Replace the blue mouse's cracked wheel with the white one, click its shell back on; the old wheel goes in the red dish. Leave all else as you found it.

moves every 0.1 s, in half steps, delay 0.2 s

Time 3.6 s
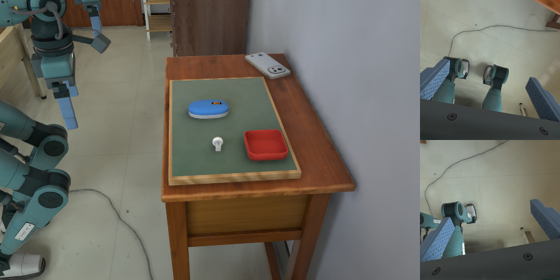C538 R434606402500600501526501403110e374549357 L425604497500600500526500403110e393560565

hold
B501499499
B504495497
B509489494
B514483490
B518479487
B521475484
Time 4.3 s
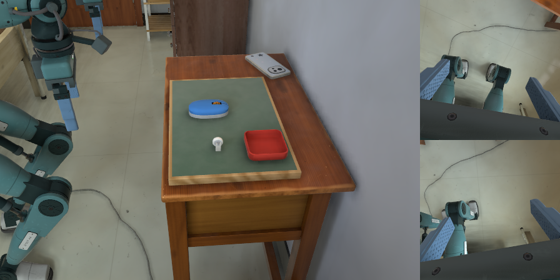C538 R436606399500600501524501403110e376549353 L428604494500600500524500403110e399560561

B524471482
B526468481
B527465480
B529464478
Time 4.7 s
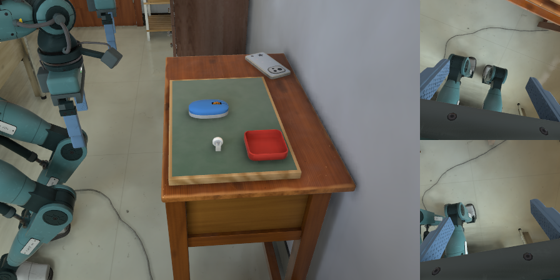C538 R444606384500600501519501402110e382549341 L441604479500600500519500402110e416560547

B529464478
B529464478
B529464479
B527466480
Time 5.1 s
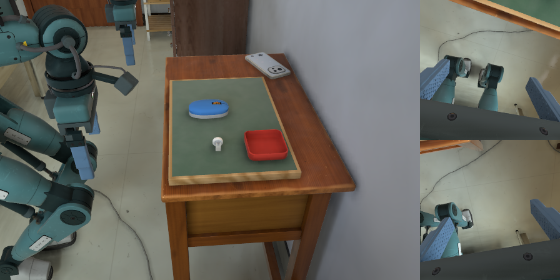C538 R454606364500600501513501401110e389549324 L457604459500600500513500401110e436560528

B525469481
B523473483
B520477485
B515481488
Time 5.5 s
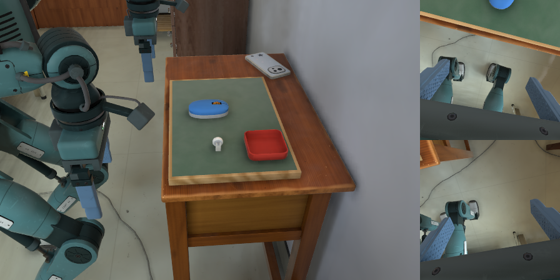C538 R461606345500600501507501400110e394549310 L470604440500600500507500400110e454560511

B511486491
B507491495
hold
hold
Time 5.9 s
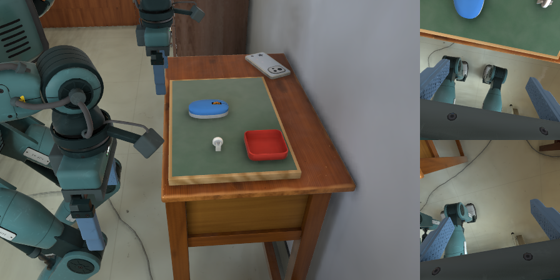C538 R465606334500600501503501400110e396549303 L477604429500600500503500400110e461560502

hold
hold
hold
hold
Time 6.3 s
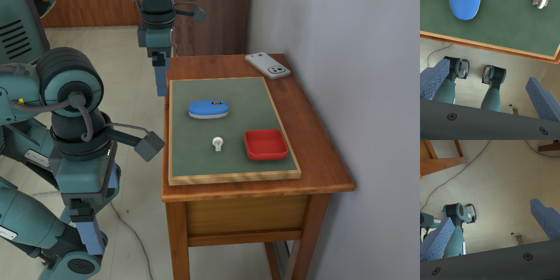C538 R465606334500600501503501400110e396549303 L477604429500600500503500400110e461560502

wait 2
R498504501500502500500
R494508501502504499500
R493512503503506497500
R493516508503508497500e494544492
R493520514503508497500e499550494
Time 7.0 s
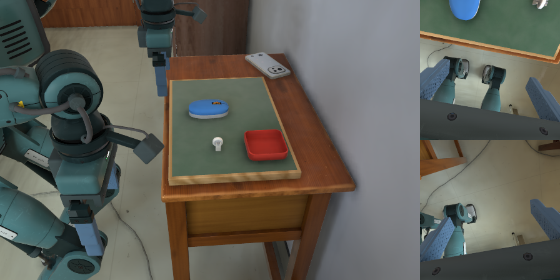C538 R464607334501600502501502400110e395552302 L477604429500600500503500400110e461560502

R497522521503508497500e501556493
R501522530503506497500e508562499
R506520541504504494500e520564500
R512516550503502492500e528562503
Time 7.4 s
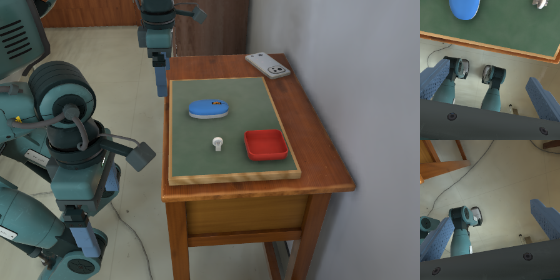C538 R463612338504600504496504400110e396564301 L477604428500600500503500400110e461560502

R517508558502500490500e539558509
R521502565501496487500e549558515
R522496569498494486500e557548520
R522490567498494486500e558534522
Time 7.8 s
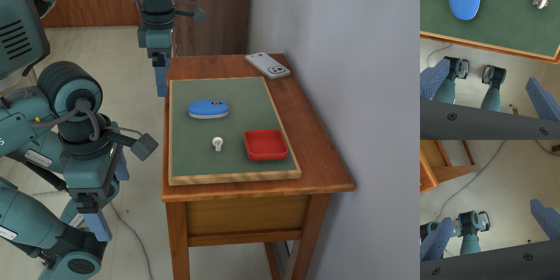C538 R466614350510599505495506400110e404578303 L477604429500600500503500400110e461560502

R522484563498494486500e556524523
R519482557498494486500e551516521
R517482552496494486500e548508520
R513482543496496486500e541504519
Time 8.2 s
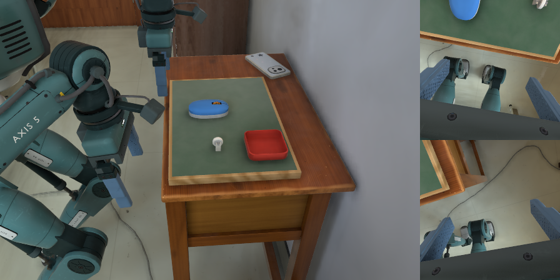C538 R471612364521598504501504400110e416584308 L477604429500600500503500400110e461560502

R508486532498496490500e528502514
R505490520499496494500e518500510
hold
hold
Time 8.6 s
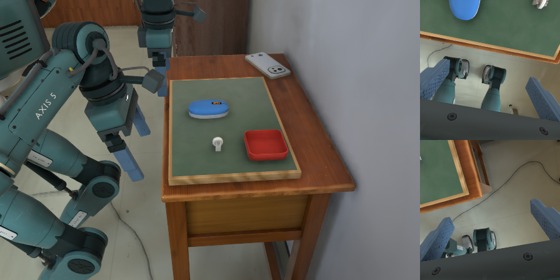C538 R473608373529596502504501400110e423584311 L477604429500600500503500400110e461560502

R500500500500500500500
hold
hold
R502504514501500497460 L503504503500500500463
R507510530499500494500 L507508506
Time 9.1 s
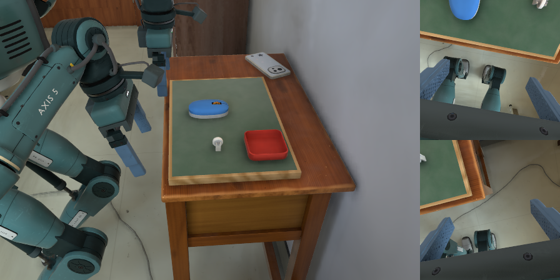C538 R473608373530595502505501400110e423584311 L477604429500600500503500400110e461560502

R513518558501500487500e539518528 L517514512499500503500
R517524582501500482500e557516542 L523520518500498504500
R521526596501500478500 L530528524501498506500
R522528602500498476500 L537532527501498506500
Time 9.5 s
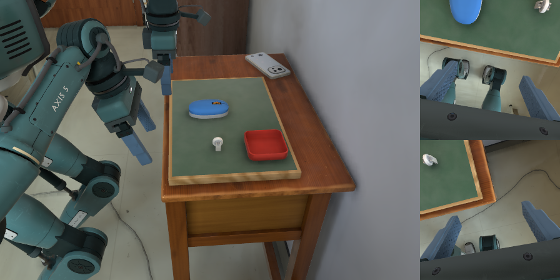C538 R476612385538592502505501400079e432588317 L481607431498600500504500400080e461562503

R523530604501498478500 L541536532501498506500
R523528604503500477500 L542538534499498507500
R521528605503500477500 L542540534498498505500
R520528603503498477500e540526587 L541538532500498504500
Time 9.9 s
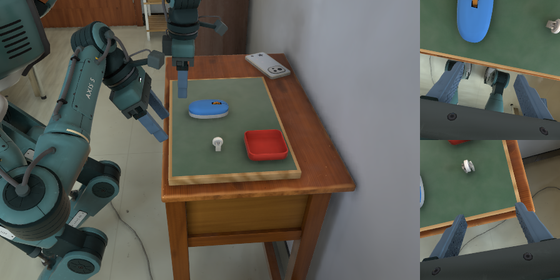C538 R481618408554584503506500400070e446597336 L489615438493600500505500400073e461566506

R521528605502498475500 L541536532501498506500
R523528604500498476500 L539534528501498506500
R520526598501498478500 L533530525500500504500
R517524587502500479500 L524522520499500503500
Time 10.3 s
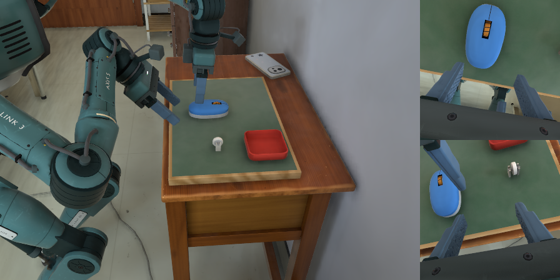C538 R485624431568573504507500400070e454603356 L498623444488599499507500400073e461570506

R514518564502500486500e508506556 L517516512
R509512540500498491500 L510508508
R506506517 L505502502500500500500
R502502504
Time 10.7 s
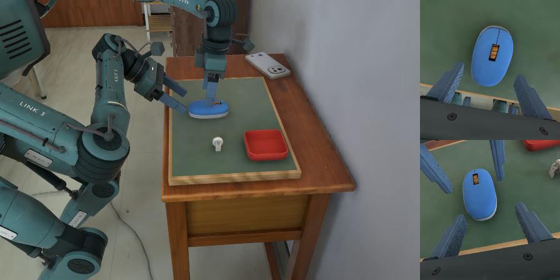C538 R488628446576564505507500400070e456605369 L502627448487599499507500400073e461572506

hold
hold
R507508501 L500508500
R518516505 L500516500
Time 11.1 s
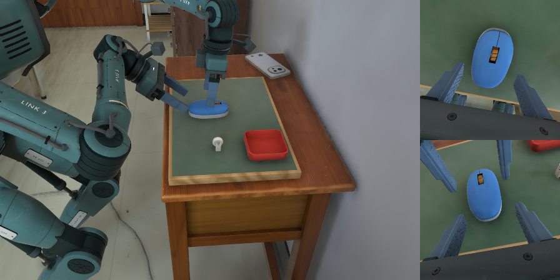C538 R488628447576564505507500400070e455605370 L503627448486599499507500400073e461572506

R527528507 L500528500501500502500
R534534511503500501500 L500534500
R528530509 L500530500
R520518506 L502520499
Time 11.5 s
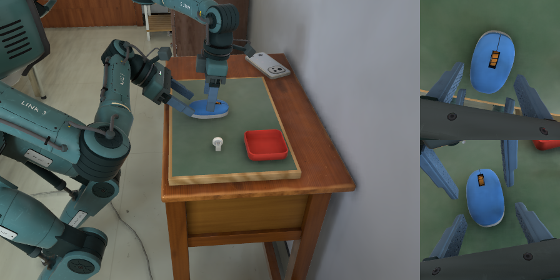C538 R494634448576565506507500400070e455606370 L503632448486599499507500400073e461575505

R509508505 L500510500
R503504501
hold
L500500500500500500474
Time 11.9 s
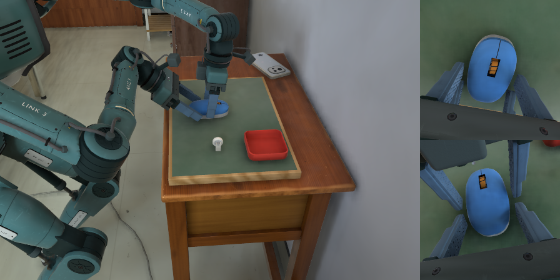C538 R496636449576565506507501400070e454607371 L503635448486599499507500400073e461576505

hold
hold
hold
hold
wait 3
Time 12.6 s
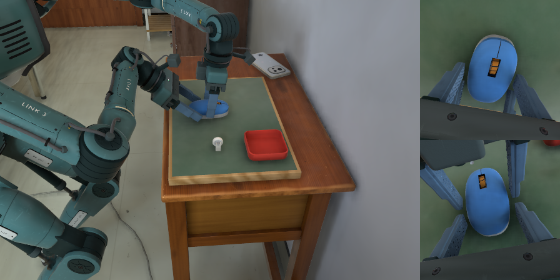C538 R496637449576565506507501400070e454607370 L503635448486599499507500400061e461576505

hold
hold
L499496498500500491500
R500502500 L497490499502500479500
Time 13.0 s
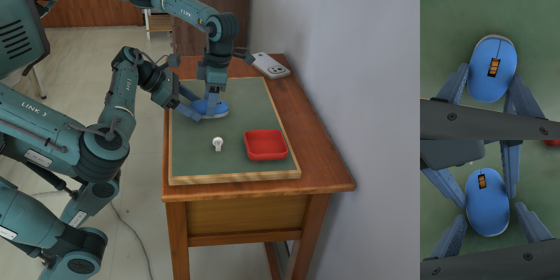C538 R496637449576565506507501400070e454607370 L503635448486599499507500400059e461576505

R500504500 L496488500503500477500
R500504500 L496490500502500479500
L500494500501500487500
R498502501 L500498500
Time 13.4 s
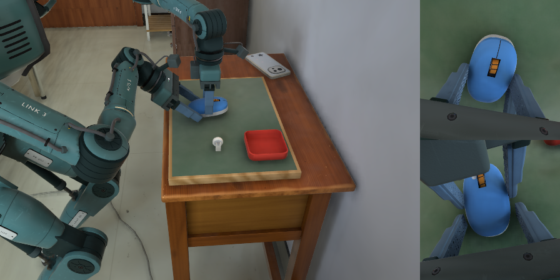C538 R496637449576564506507501400070e454607370 L502633447501600501507500400059e460574510

hold
R500502500500500500476
hold
hold
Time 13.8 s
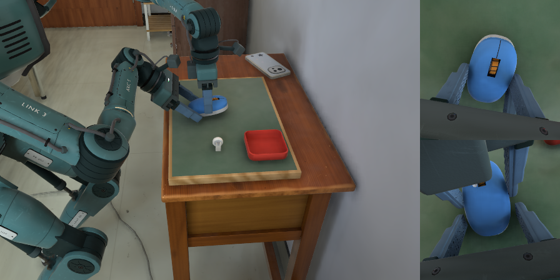C538 R496637449576564506507501400067e454607371 L502633447504600500507500400059e460574511

hold
L500498500
R500508500 L500494500
R500516500 L501488502
R500524500 L500484500
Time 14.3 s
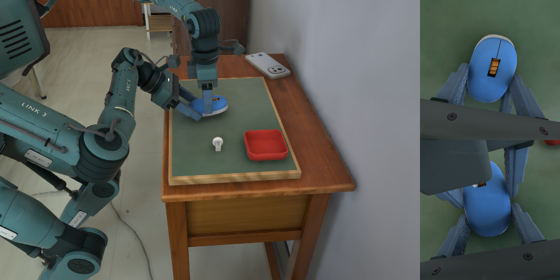C538 R496637449577564506507501400058e454608371 L502633447504600501507500400059e460574511

R499532498e497504499 L502478499
R498540496 L501474497
R498546496 L501470497
R498548496 L500486500
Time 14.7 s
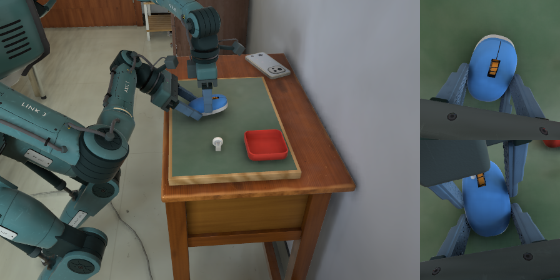C538 R497637450579561506508500400058e454607371 L502630447504600500507500400059e460572511

hold
L504504500
hold
R498544496499500513500 L504502500
R500526496499500522500 L517488503
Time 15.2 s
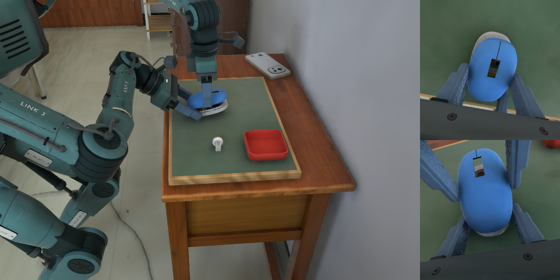C538 R496637450580560506507500400058e454608371 L502628447504600501507500400059e460572511

R500506496499500531500 L531472510
R498500496499500531500 L544466529
R501498497498500525500 L548470548499500503500
R503498501499500513500 L521486572500500509500
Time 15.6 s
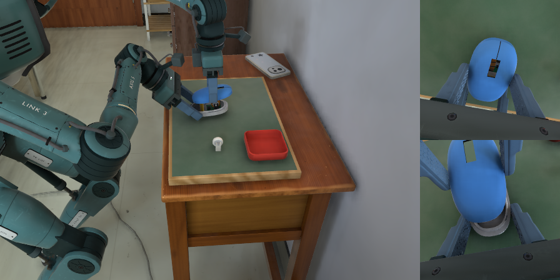C538 R496637449568573506507501400058e455606371 L508623450503600500507500400059e460569510

R501498502500500504513 L489502586499500513500
R500498500 L473508591499500513500
L473508591499500513500
L473508585499500513500
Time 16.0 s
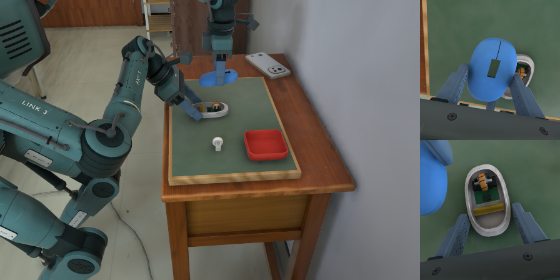C538 R497637449564577505508500400070e456606372 L508622468495600500507500400059e457569521

R500500500 L477506574499500512500
R498496501499500503500 L484504551500500509500
R497490499500500509500 L490504531
R497482499499500518500 L495502513
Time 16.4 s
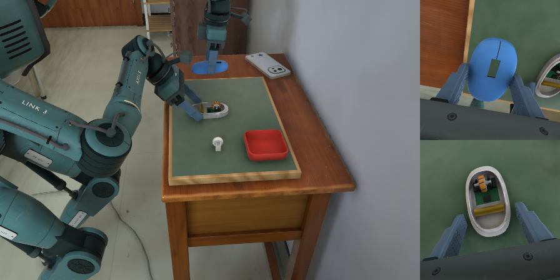C538 R496636449563577505508500400071e456605372 L503623484487599499507500400059e451570532

R497474499498500525460e514476511
R503470501499500531460 L500500500
R510472502498500534460
R516482502496500535462
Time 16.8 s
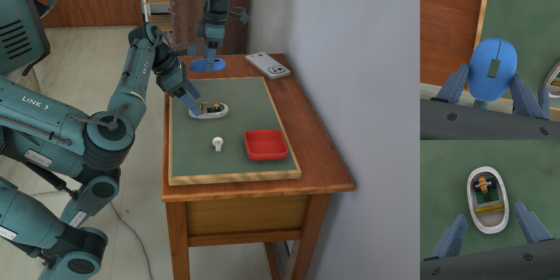C538 R496631449548587504507501400060e458601374 L503624485486599499507500400059e451570533

R523490503497500537500
R529494502499500536500
R531496501498500534500
R529496502499500531500
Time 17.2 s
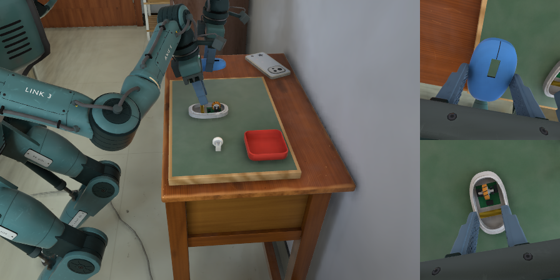C538 R501628449523597502507500400024e461595382 L503624486486599499507500400059e451570533

R526494504499500527500
R519496503498500521500
R512498501499500512500
R506500499500500504500
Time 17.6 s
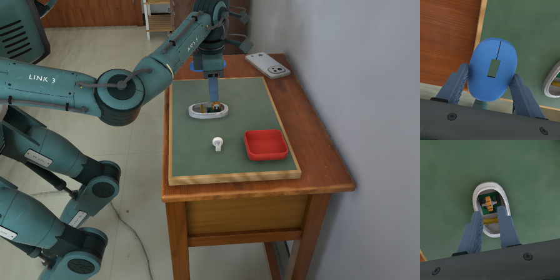C538 R507627450502600501507500400022e462588391 L503624486486599499507500400059e451570533

hold
R500500500
hold
R500502500
R502510499
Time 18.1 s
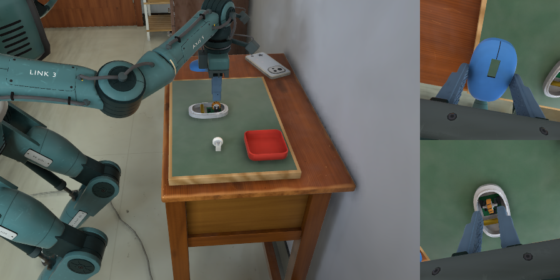C538 R508627450500600500507500400022e462587392 L503624485486599499507500400059e451570533

R502520499
R502526499
R502524499
R502514499
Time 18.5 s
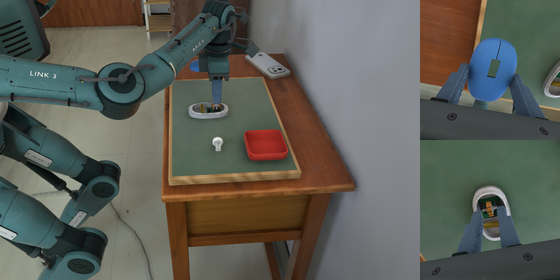C538 R508631450500600500507500400022e462589392 L503624485486599499507500400059e451570533

hold
hold
R500500500500500500485
hold
hold
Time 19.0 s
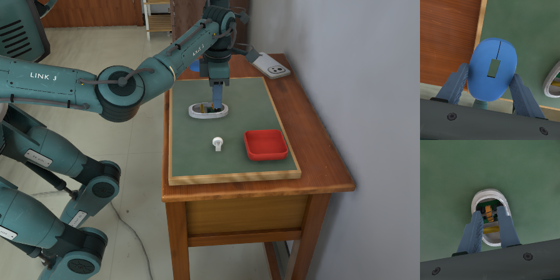C538 R508633450500600500507500400021e461590392 L503624485486599499507500400059e451570533

hold
hold
hold
R500486500500500500497
R503470497
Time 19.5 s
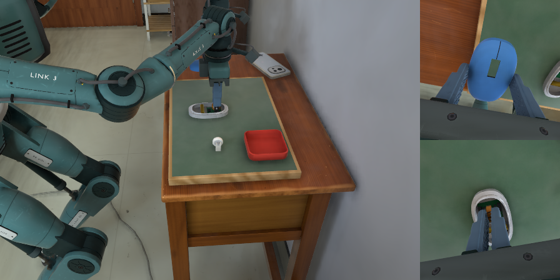C538 R508633450500600500507500400006e461590392 L503624485486599499507500400059e451570533

R515460480499500498500
R531460457500500496506
R549474434501500493500
R560492418500500489500
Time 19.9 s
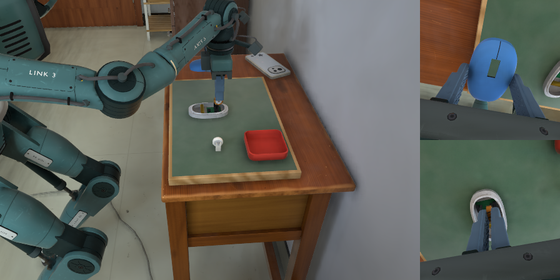C538 R512625445502600500507500400006e463586389 L503624486486599499507500400059e451570533

R563502412501500488500e507490442
R565500411501500488500
R565500411501500488500
R561506417500500489500
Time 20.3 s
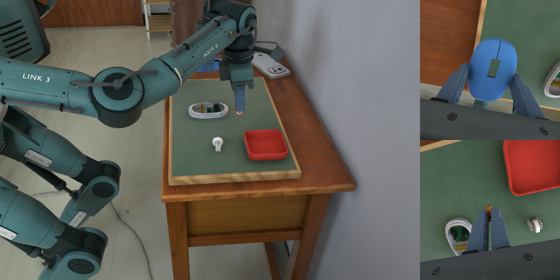C538 R526624426510600501507500400006e464584378 L503623485486599499507500400059e451570533

R547524435499500492500
R529540458499500494500
R513544481
R505534496
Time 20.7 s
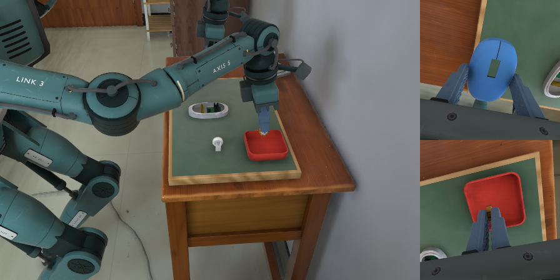C538 R536629412516599501507500400006e464584372 L503624486486599499507500400059e451570533

R500518500
R500506500500500500516
hold
hold
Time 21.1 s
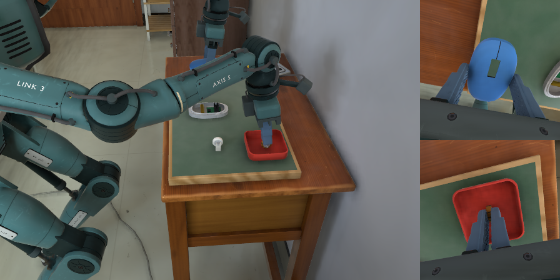C538 R537633411516599501507500400008e463586372 L503624486486599499507500400059e451570533

hold
hold
hold
hold
hold
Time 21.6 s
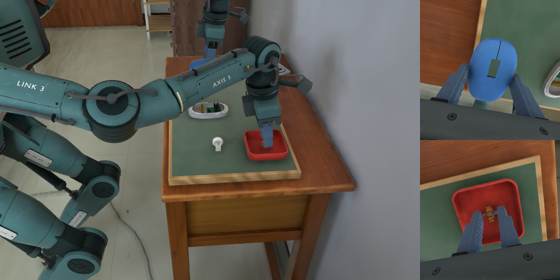C538 R537633411516599501507500400022e463586372 L503624485486599499507500400059e451570533

R500490500
R496476502
R478466501499500503500
R456464500499500507500
R431480503501500513500
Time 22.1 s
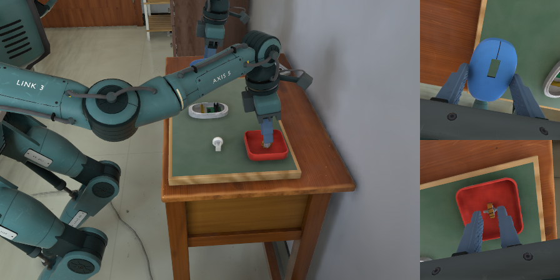C538 R535629412516599501508500400022e463585371 L503624486486599499507500400059e451570533

R412498505500500515500e486524456
R409508504498500516500
R418508504498500514500e487518466
R440506503499500512500e493506475
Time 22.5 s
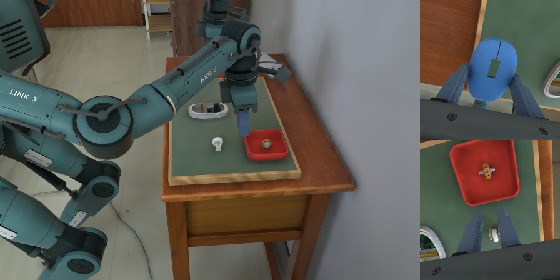C538 R517627412506600501508500400022e461590362 L503624485486599499507500400059e451570533

R463502501500500509500e497498484
R483500501e499496492
hold
hold
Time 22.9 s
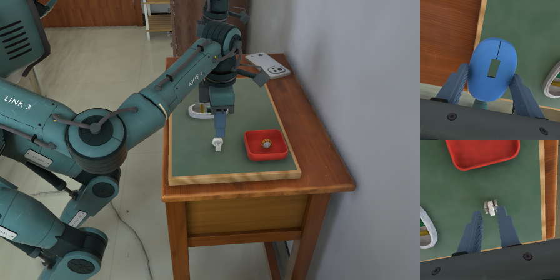C538 R508627413500600500508500400022e460590358 L503624485486599499507500400059e451570533

hold
R499512498
R499522498
R500528496500502500500
R500524496
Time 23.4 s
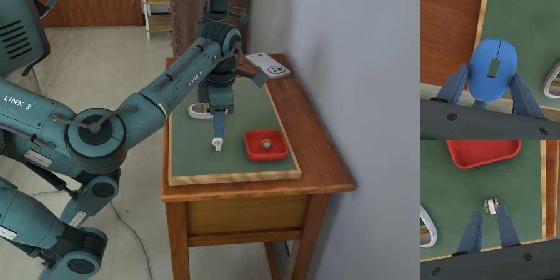C538 R508629413500600500508500400022e459591358 L503624485486599499507500400059e451570533

R499516498
hold
hold
R500500500500500500485
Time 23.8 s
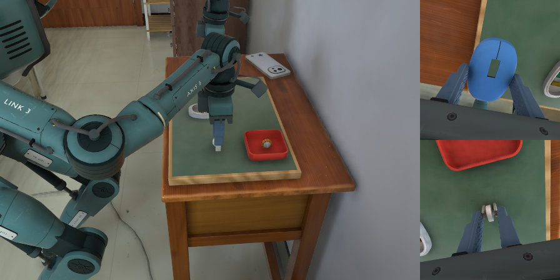C538 R508633412500600500507500400022e459593357 L503624485486599499507500400059e451570533

hold
hold
hold
R500500500500500500497
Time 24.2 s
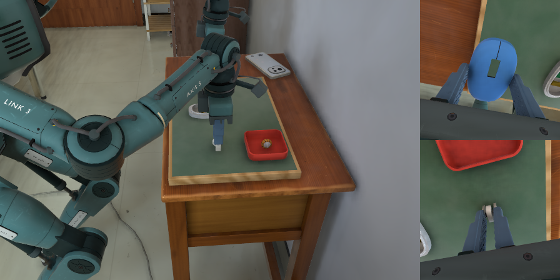C538 R508633412500600500507500400007e459593357 L503624485486599499507500400059e451570533

hold
hold
R500488500500500500506
R501474502
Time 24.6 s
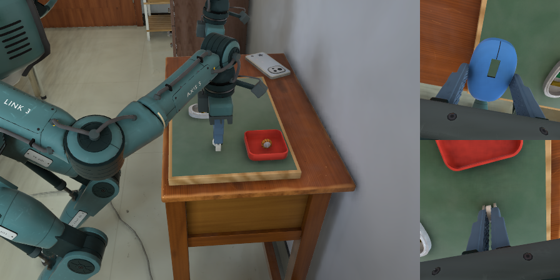C538 R508633412500600500507500400006e459593357 L503624485486599499507500400059e451570533

R500460515e513464505
R499456536e520448515
R500472564e520458539
R500494588e517480567
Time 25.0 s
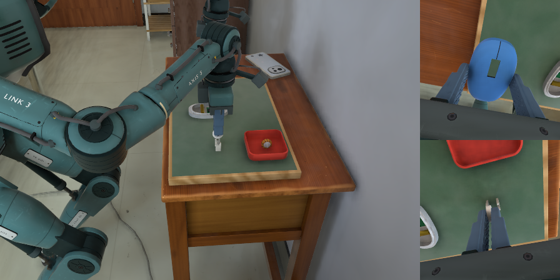C538 R508626416500600500507500400006e461586359 L503624485486599499507500400059e451570533

R501504598500498500500e514490584
R501506598e508492586
R502506591e502492582
R501506581502500499500e499492575
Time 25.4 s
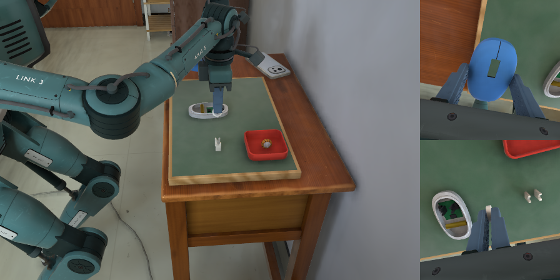C538 R508625436500600500507500400006e464583376 L503624485486599499507500400059e451570533

R500504557e498492554
R500502533
R500500515
hold
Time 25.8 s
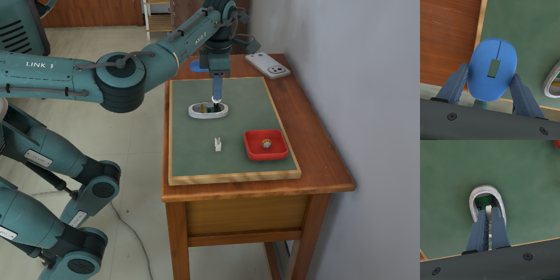C538 R508626449500600500507500400006e464581389 L503624485486599499507500400059e451570533

hold
hold
R502506499
R502514499
R500522500
